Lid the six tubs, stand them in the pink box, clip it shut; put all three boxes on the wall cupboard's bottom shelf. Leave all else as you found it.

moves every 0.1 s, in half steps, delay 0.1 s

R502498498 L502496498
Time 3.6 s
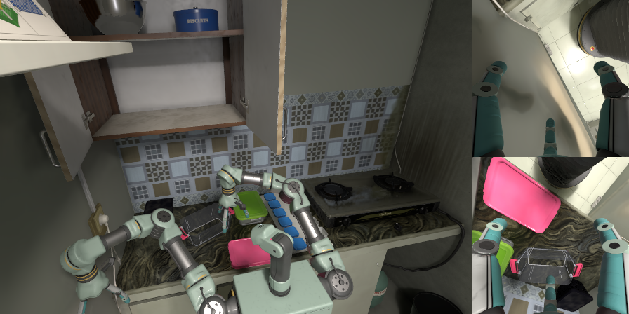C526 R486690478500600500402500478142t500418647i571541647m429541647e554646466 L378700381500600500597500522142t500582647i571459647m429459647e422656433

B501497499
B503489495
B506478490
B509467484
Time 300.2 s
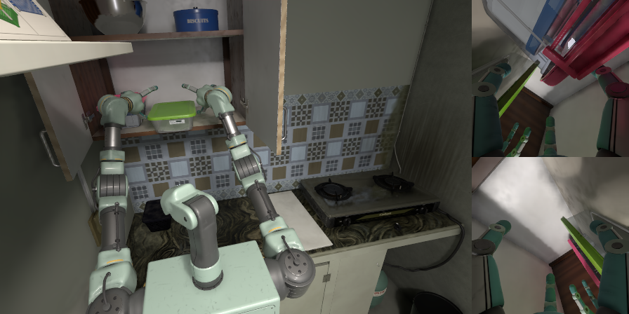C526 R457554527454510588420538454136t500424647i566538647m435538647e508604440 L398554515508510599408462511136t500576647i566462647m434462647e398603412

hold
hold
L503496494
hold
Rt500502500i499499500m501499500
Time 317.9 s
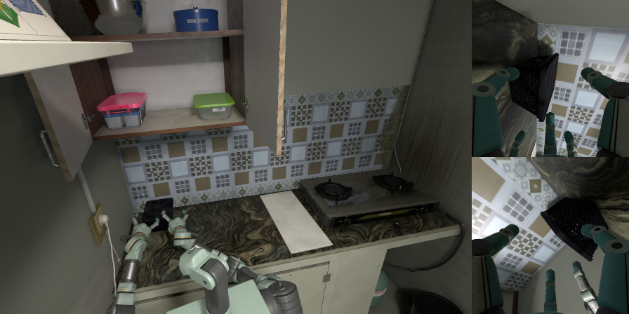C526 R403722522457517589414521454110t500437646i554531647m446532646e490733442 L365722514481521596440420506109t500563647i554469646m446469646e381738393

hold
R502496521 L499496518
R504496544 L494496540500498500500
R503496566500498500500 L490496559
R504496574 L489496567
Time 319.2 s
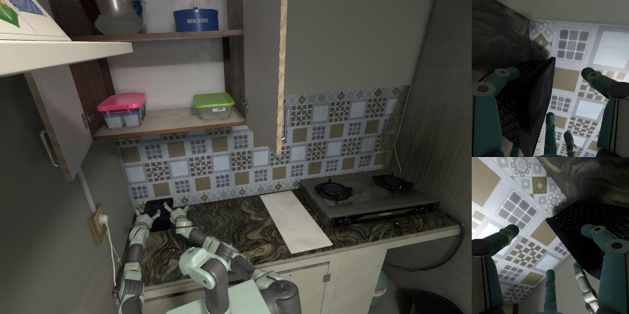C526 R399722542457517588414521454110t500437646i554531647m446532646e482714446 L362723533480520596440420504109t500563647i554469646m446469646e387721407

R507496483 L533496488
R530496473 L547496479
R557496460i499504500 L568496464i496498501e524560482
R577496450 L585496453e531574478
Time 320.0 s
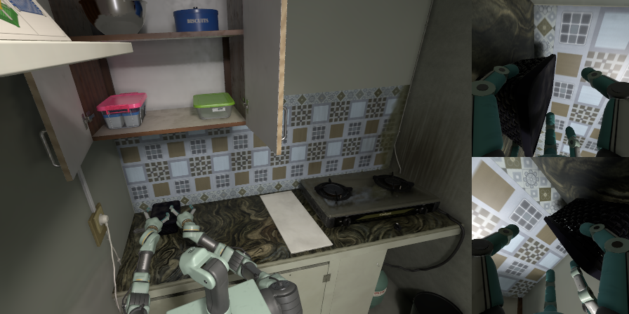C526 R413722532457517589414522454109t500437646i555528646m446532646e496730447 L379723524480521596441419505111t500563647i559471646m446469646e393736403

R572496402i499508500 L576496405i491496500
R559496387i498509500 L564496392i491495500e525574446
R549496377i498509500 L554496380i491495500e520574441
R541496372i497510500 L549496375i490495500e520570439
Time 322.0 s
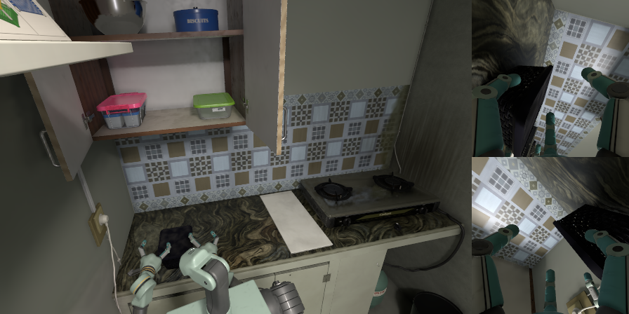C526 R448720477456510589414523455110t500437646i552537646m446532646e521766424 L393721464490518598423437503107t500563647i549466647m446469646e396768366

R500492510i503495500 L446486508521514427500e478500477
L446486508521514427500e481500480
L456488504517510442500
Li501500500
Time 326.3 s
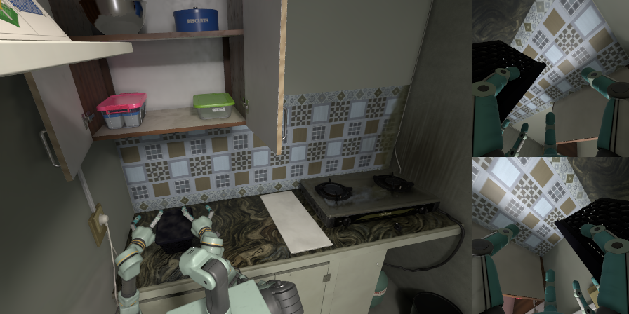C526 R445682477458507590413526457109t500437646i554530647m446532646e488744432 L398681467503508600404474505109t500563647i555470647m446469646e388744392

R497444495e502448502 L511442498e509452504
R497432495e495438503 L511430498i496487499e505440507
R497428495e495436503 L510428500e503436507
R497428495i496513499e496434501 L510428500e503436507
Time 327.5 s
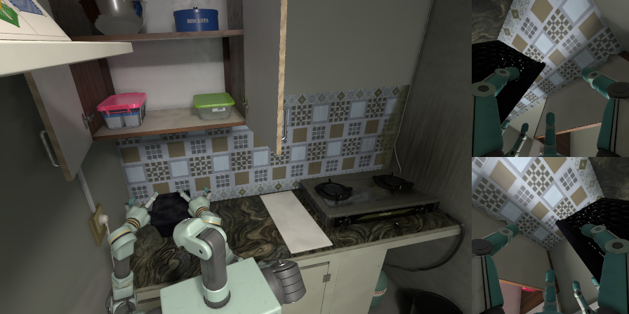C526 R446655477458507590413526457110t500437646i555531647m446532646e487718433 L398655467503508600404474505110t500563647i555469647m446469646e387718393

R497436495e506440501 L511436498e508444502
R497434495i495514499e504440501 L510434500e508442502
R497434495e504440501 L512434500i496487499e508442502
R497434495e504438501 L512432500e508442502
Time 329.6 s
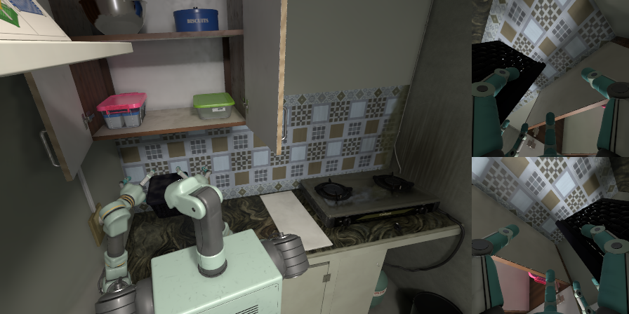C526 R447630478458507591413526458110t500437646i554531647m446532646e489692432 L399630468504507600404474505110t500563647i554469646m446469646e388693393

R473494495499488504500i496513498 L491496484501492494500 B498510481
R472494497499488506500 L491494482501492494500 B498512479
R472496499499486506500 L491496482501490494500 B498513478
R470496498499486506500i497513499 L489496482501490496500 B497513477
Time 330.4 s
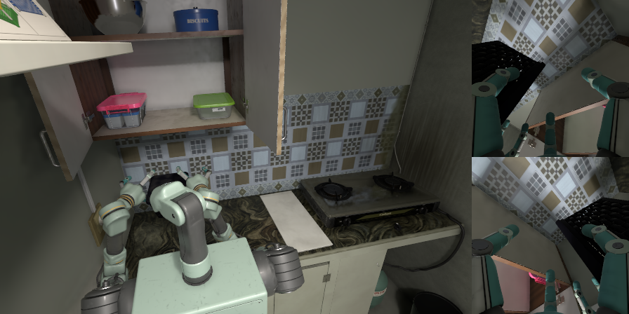C526 R447630478459507591413526459110t500437646i555532646m446532646e493692428 L399630468505508600404473506109t500563647i554469647m446469646e384693398

R473496495499486504500 L494496480501490494500e512508500 B498511481
R474496497499488506500 L495496485501492496500e510506502 B498509484
R478496496499490506500i495512499 L499494485501494496500e506506501 B498508486
R483494495501492506500 L502494488 B499506490
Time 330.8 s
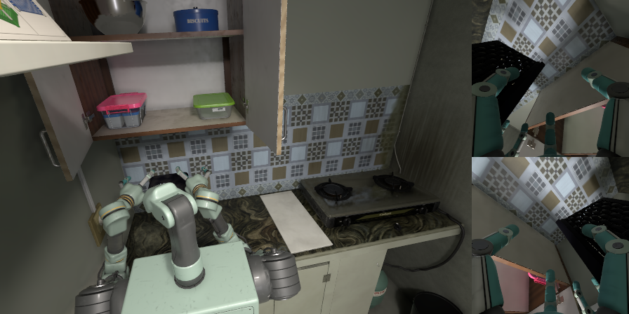C526 R446630478459508591413526458111t500437646i555532646m446532646e495691426 L398630468504508600404474506110t500563647i555468647m446469646e383693401

L506494491501498494500i496487498 B499504493
hold
R493496495499496506500 L511496496
hold
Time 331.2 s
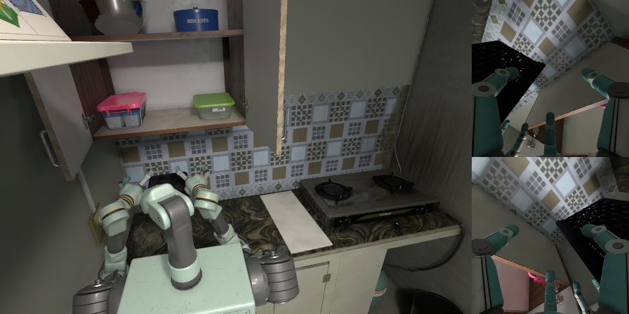C526 R446630478459507591413526458110t500437646i555532646m446532646e495691425 L398630468503508600404474505110t500563647i555468647m446469646e383693402

hold
hold
R510462492509496508500 L527462497511502498500
R528428491517496509500 L544428496518502500500e533472539
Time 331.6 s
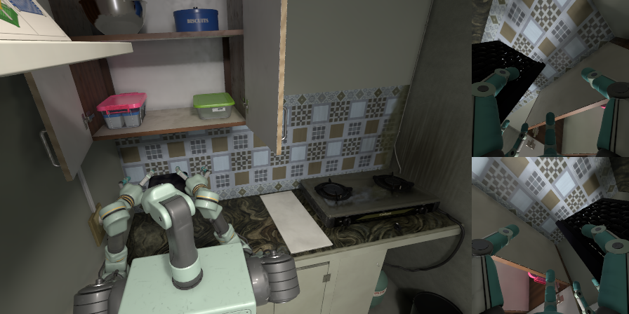C526 R446630478458507591413526458110t500437646i555532646m446532646e495691425 L398630468503508600404474505110t500563647i555468647m446469646e383693402

R545398490524498511500 L560396493526504501500e544456556
R551386488527498509500 L569384493531504500500
R550382483529498510500 L566380486531504500500
R541378476527496509500 L557378481531502500500i495487499
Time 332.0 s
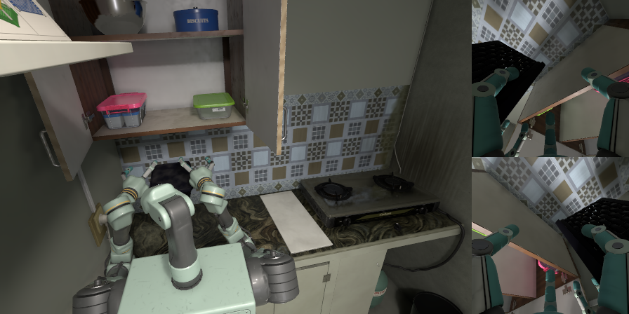C526 R452617477458496591413529461110t500437646i555532646m446532646e498686430 L404616467503496600404471502110t500563647i555468646m446469646e387687409

R530376469525496509500 L546376472526502501500e534424554
R520374461521496508500 L538374465522502500500e532412553
R512372458517498509500i495512500 L530372461518504500500e528400552
R507370454515498509500 L525370458516504499500i495488499e523392547
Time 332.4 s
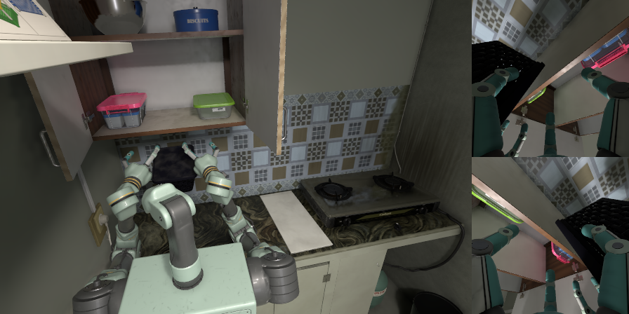C526 R458598474458484589412532464110t500437646i555532646m446532646e500675436 L410598464503483599405468498110t500563647i555468647m446469646e391676417

R504368460511498508500 L519368463513504498500e520382543
R501366465509496506500 L516366469511504498500e519376536
R499364473 L514364478
R498364481 L513364484
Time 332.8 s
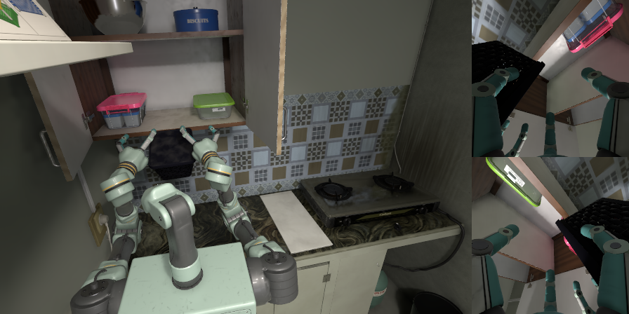C526 R459579470458478588411532466110t500437646i554531647m446532646e494659440 L411579459503477597406467496110t500563647i555468647m446469646e394658424

R495364485503496505500i496513498 L512362490
R494366489 L510364492e513378507
R493374496 L510374500503504496500i495488499
R492388511499496504500 L508388514501504496500
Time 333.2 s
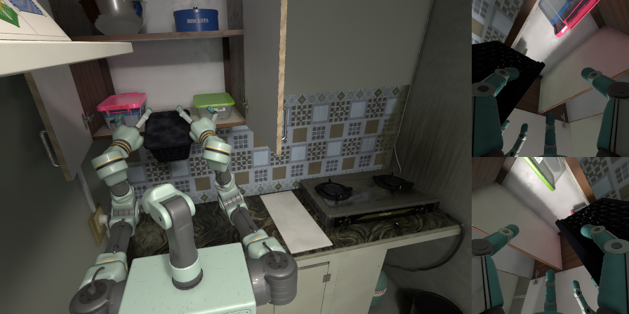C526 R460560469458476588412533467110t500437646i554531647m446532646e491640441 L411559459504477597406467496110t500563647i555468647m446469646e395638426

R486408542487496502500 L501408545491504492500
R479426575476498499500i497513499 L495426578478504489500
R473448607465498499500 L489450610468502488500
R469468628460498498500e513418486 L484468631462502488500e507430487
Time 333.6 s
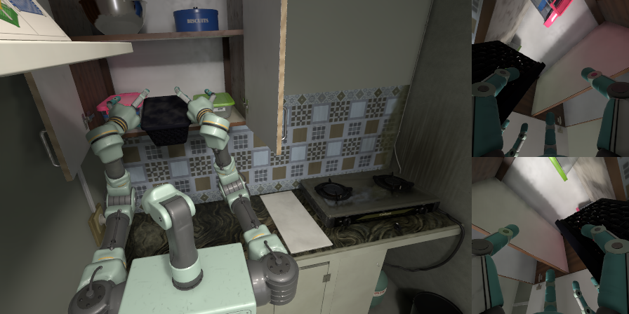C526 R458546476458483589412532465110t500437646i554531647m446532646e493624441 L410546466503483598405469498109t500563647i554468647m446469646e395623425

R467484636464496499500e515430487 L483484639465502489500e505442487
R467492636469496500500 L483492641471504490500i496488499e503450486
R468498634480496500500 L483498639482504490500
R466500630485498501500 L484500635489502492500
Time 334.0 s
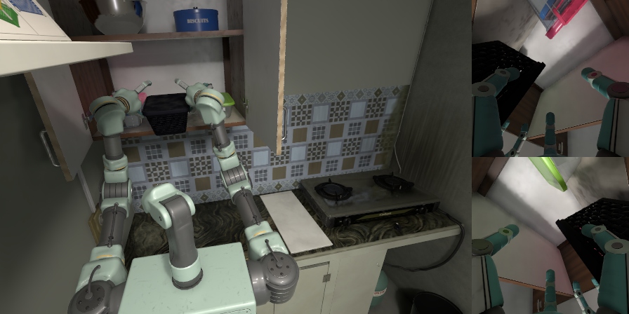C526 R454544497458501591413528459110t500437646i555532647m446532646e495612439 L406544487503501600404472503109t500563647i554469647m446469646e396613423

R468500624491498504500 L483500627493502493500
R471502615493498505500 L485502619495502493500
R478508591 L490506594i496487499
R485516558 L496516560
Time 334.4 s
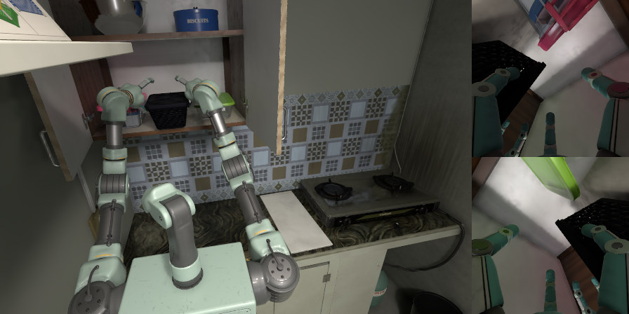C526 R449545517458507590413526457110t500437646i555532647m446532646e498602436 L402545507503507600404474505109t500563647i554469647m446469646e395606420

R491522527 L504522529
R493524507i495512498 L508522512
R494520497 L510518502
R493516493 L510514500i497488499
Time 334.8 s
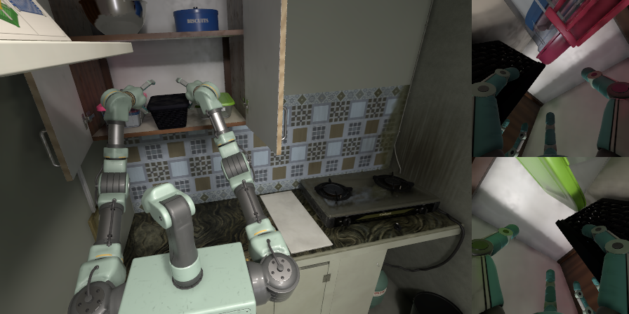C526 R449548523458507590413526457110t500437646i554532646m446532646e498600435 L400548513503507600404474505109t500563647i554468647m446469646e396605420

R499510494i496512499 L507510495501502496500
R505504495 L497504493
R519500498 L485500493
R531496500i499511499 L473496491i500488498
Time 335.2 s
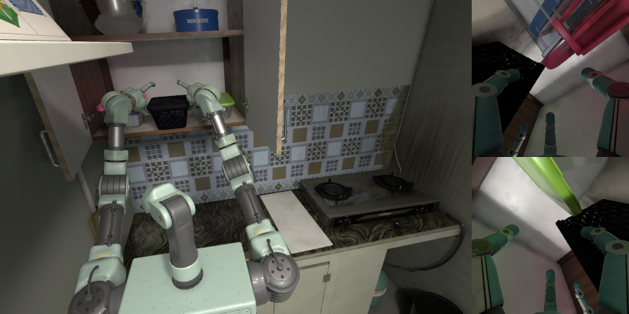C526 R449550523458507590413526457109t500437646i551534646m446532646e498603436 L400550513504507600404474505108t500563647i551467647m446469646e395607421

R533494500 L471494490
Ri502504500 Li501492499
Ri502497501 Li502503500
Ri502492501 L497496493i502508501
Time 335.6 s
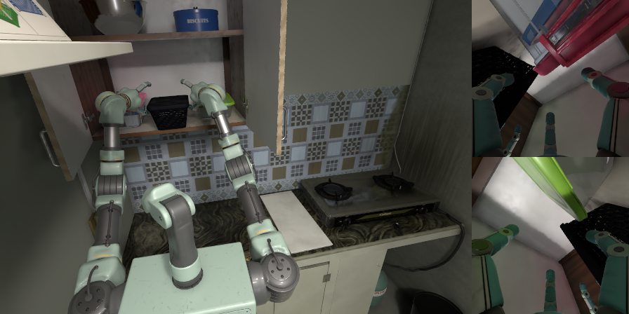C526 R453549524457506590413524457113t500437646i552543646m446532646e500603437 L396549512504507600403476506113t500563647i551455645m446469646e393607420

Ri502491501 Li501510501
Ri502493500 Li502508501
Ri501496500
Li501503500
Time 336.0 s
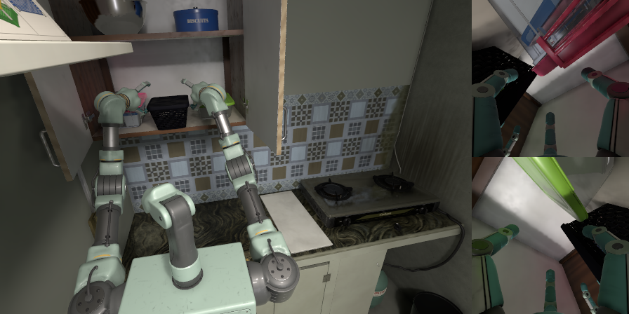C526 R453549524457506590413524457110t500437646i554533646m446532646e501603437 L395549512504507600403476506110t500563647i554467646m446469646e392607420

Ri500499500
R504500493 L501498494
L502500492
hold
hold
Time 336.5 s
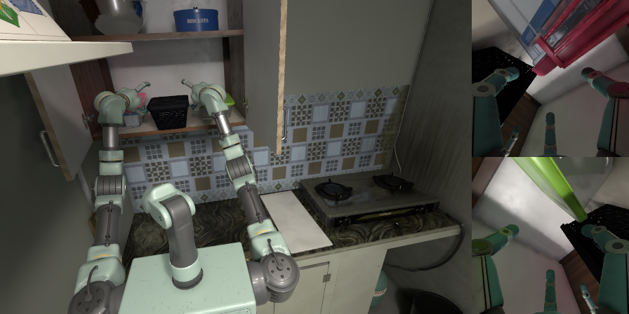C526 R453550524457507590413524457110t500437646i555532646m446532646e501603437 L395549512504507600403476506110t500563647i555468646m446469646e392607420

L503498496
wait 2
R510496457 L508496457
R520496418 L516496418
R531496386 L519496383
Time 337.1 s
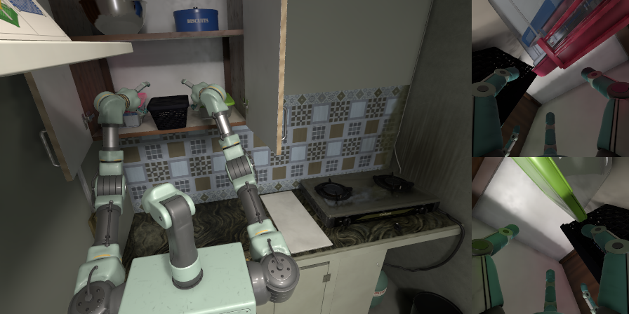C526 R454550523457507590413524457110t500437646i555532646m446532646e501604438 L395549511504507600403476506110t500563647i555468646m446469646e392608420

R536498370 L522496368e498538512
R536496366 L521496363
R530498369498500502500 L525498370
R502510394495500507500 L543510405500498492500
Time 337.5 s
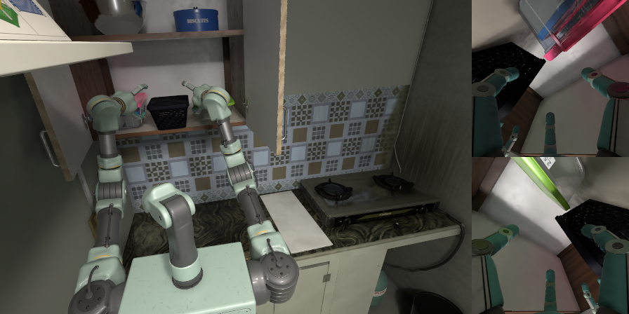C526 R458549506457506590413524457110t500437646i555532646m446532646e501612441 L398549494504506600403476506110t500563647i555468646m446469646e391613422

R468522424491502515500e445532491 L562522443497498483500
R439534449488502520500e433536487 L580532475497498475500
R427536465487502524500e445534489 L582536498497498473500
R440526496e482520499 L559526520498498479500
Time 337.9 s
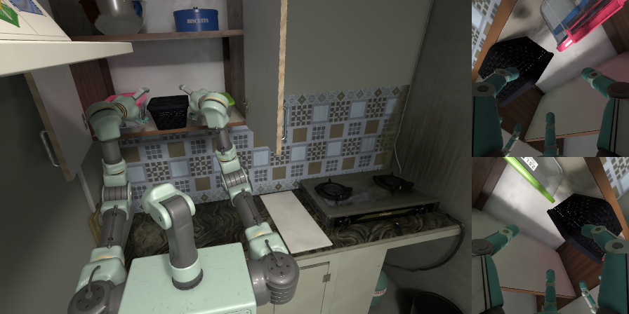C526 R456552492457506590412518456110t500437646i555532646m446532646e494616440 L406552482504507600402482505110t500563647i555468646m446469646e396617424

R458514526e509506504 L531514541
R479504545499500506500e527496509 L509502549
R488500551e523494507 L496498550
R490498559 L490496559
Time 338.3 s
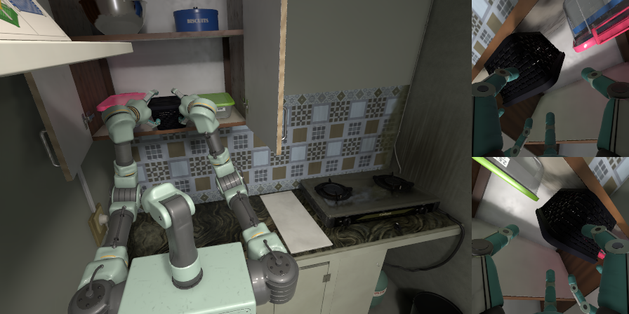C526 R447555494457507590411509456110t500437646i555532646m446532646e491618439 L413555487504507600400491504110t500563647i555468646m446469646e401620426

R487496569 L486498571
R486498581500500500500 L484498582
R485498589 L483498588
R486498591 L482498590
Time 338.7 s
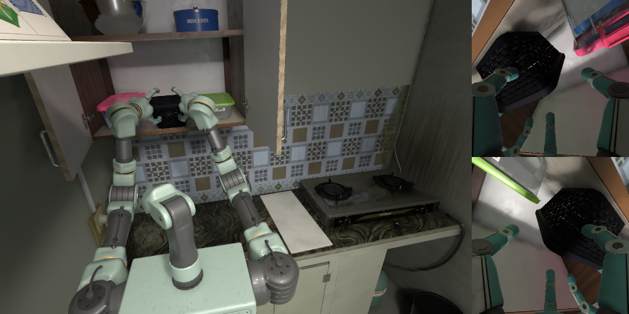C526 R445555504457507590411509456110t500437646i555532646m446532646e494616440 L411555497504507600400491504110t500563647i555468646m446469646e399618425

R487498587 L483498586
R491498568 L487498567
R495496544 L492498543
R498496520 L496496520
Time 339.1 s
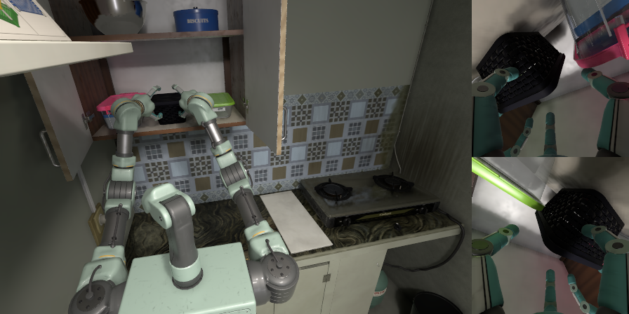C526 R442555518457507590411509456110t500437646i555532646m446532646e496610438 L408555511504508600400491504110t500563647i555468646m446469646e398614424

hold
hold
hold
hold
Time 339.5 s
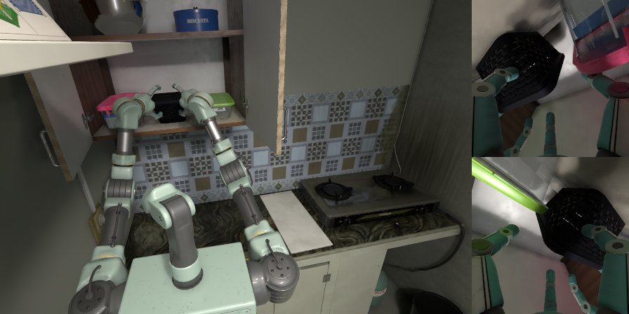C526 R442555521457507590411508456110t500437646i555532646m446532646e496607437 L407555514504507600400491504110t500563647i555468646m446469646e398613423

R508494471 L508492471
R515490442502500500500 L513488442502500500500
R526490407508500502500 L515488405510500502500
R537494385516500503500 L513494380516500503500e489566512
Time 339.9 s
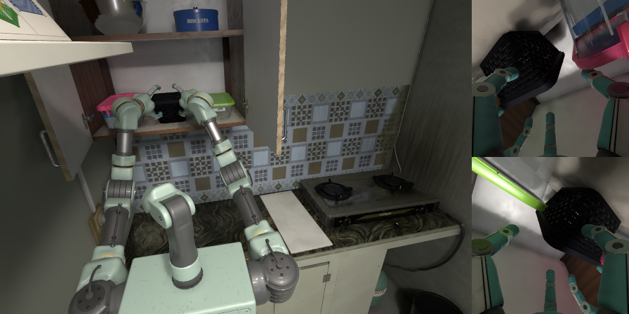C526 R442555518457506590411509456110t500437646i555532646m446532646e496609438 L408555510504507600400491504110t500563647i555468646m446469646e398613424

R546498370524500505500 L510500363524500505500e485580513
R549504365527500505500 L510504357527500505500e489582512
R548506371527500505500 L508506363527500505500
R545506383526500505500 L506506375526500505500
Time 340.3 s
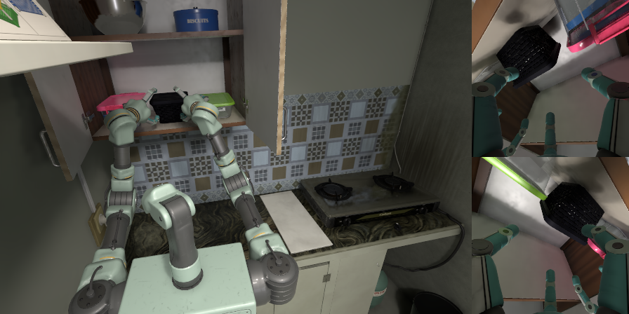C526 R450554497457493590410512457110t500437646i555532646m446532646e497624442 L410554488504493600401488503110t500563647i555468646m446469646e395626426

R537504405520500504500 L505504399520500504500
R528502428516500503500 L503502423516500503500
R517500454 L503500452
hold
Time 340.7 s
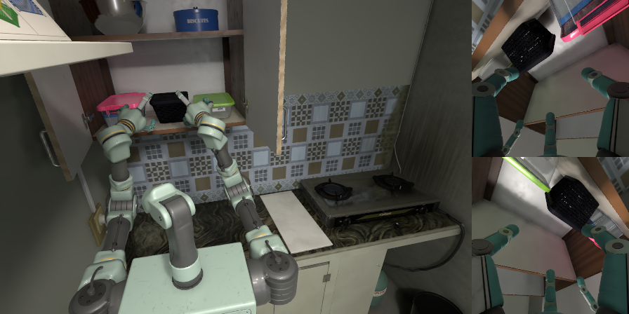C526 R454555485457484589410514459110t500437646i555532646m446532646e498629443 L410555476504484599401486502110t500563647i555468646m446469646e394631426

hold
hold
hold
hold
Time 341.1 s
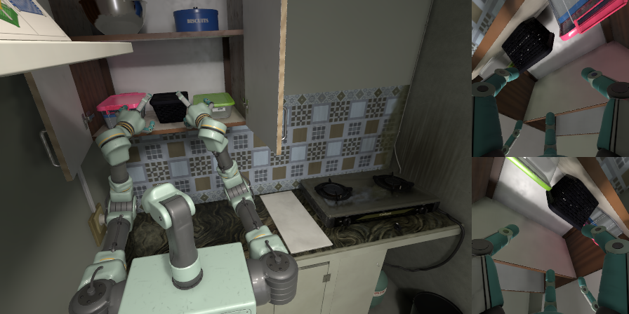C526 R455555484457483589410515459110t500437646i555532646m446532646e498630443 L410555474504483598401486502110t500563647i555468646m446469646e394632426

hold
hold
hold
hold
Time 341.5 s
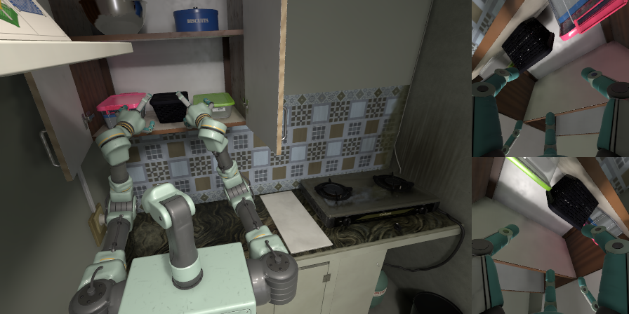C526 R455555483457483589410515459110t500437646i555532646m446532646e498630443 L410555474504483598401486502110t500563647i555468646m446469646e394632426

hold
hold
hold
hold
